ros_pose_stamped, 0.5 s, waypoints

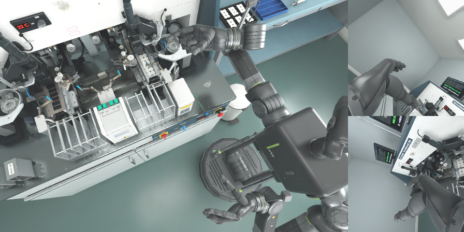R 355 -440 1420, 95 25 18, 30 -90 -31, 61, tips 15 -7 124, 15 95 125, 6 44 74, -10 40 66, -21 39 60. L 417 -26 1217, 52 -84 16, -77 -54 -34, 96, tips 15 12 123, 21 -106 124, 4 -106 125, -13 -107 122, -28 -104 102. Camera 543 -119 1848, -17 -30 -94, -91 42 3
right_pose: {position: {x: 0.3553, y: -0.4398, z: 1.4205}, orientation: {x: -0.639, y: 0.019, z: -0.737, w: 0.220}}
right_gripper: {position: 0.0609}
right_thumb: {thumb_x: 0.0152, thumb_y: -0.0068, thumb_z: 0.1241}
right_index: {index_x: 0.0155, index_y: 0.0945, index_z: 0.1253}
right_middle: {middle_x: 0.0059, middle_y: 0.0435, middle_z: 0.0742}
right_ring: {ring_x: -0.0102, ring_y: 0.0401, ring_z: 0.0658}
right_little: {little_x: -0.0213, little_y: 0.0394, little_z: 0.0596}
left_pose: {position: {x: 0.4172, y: -0.0262, z: 1.2170}, orientation: {x: 0.500, y: -0.411, z: 0.720, w: 0.249}}
left_gripper: {position: 0.0960}
left_thumb: {thumb_x: 0.0150, thumb_y: 0.0119, thumb_z: 0.1231}
left_index: {index_x: 0.0211, index_y: -0.1056, index_z: 0.1242}
left_middle: {middle_x: 0.0040, middle_y: -0.1062, middle_z: 0.1253}
left_ring: {ring_x: -0.0126, ring_y: -0.1069, ring_z: 0.1215}
left_little: {little_x: -0.0282, little_y: -0.1044, little_z: 0.1022}

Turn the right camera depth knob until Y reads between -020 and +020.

right_pose: {position: {x: 0.4268, y: -0.4809, z: 1.4209}, orientation: {x: -0.612, y: -0.171, z: -0.772, w: 0.015}}
right_gripper: {position: 0.0306}
right_thumb: {thumb_x: 0.0152, thumb_y: 0.0178, thumb_z: 0.1243}
right_index: {index_x: 0.0155, index_y: 0.0782, index_z: 0.1252}
right_middle: {middle_x: 0.0059, middle_y: 0.0436, middle_z: 0.0740}
right_ring: {ring_x: -0.0103, ring_y: 0.0401, ring_z: 0.0657}
right_little: {little_x: -0.0210, little_y: 0.0395, little_z: 0.0593}
left_pose: {position: {x: 0.4333, y: -0.0798, z: 1.2292}, orientation: {x: 0.483, y: -0.470, z: 0.699, w: 0.241}}
